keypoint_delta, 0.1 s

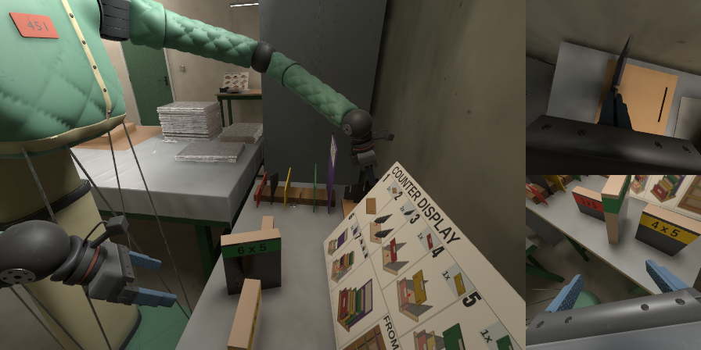R -217 392 339, 62 71 33, 57 -12 -81, 110. L 356 396 732, 34 94 -7, -19 0 -98, 3. Base. Camera 500, -2 44 90, 100 4 0

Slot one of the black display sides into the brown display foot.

R500500500 L500506500500500505498500496 B500500500
